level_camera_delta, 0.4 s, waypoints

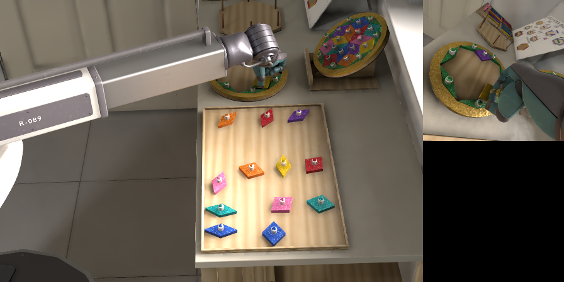R 82 1131 1424, 0 100 0, 25 0 97, 0, tips 17 36 104, 19 59 104, 7 34 77, -8 29 70, -17 31 62. Camera 1154, -3 68 73, 100 4 0

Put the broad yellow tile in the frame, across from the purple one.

R502509497500500500501t500501498i501497499m500500500r500500498l501500501
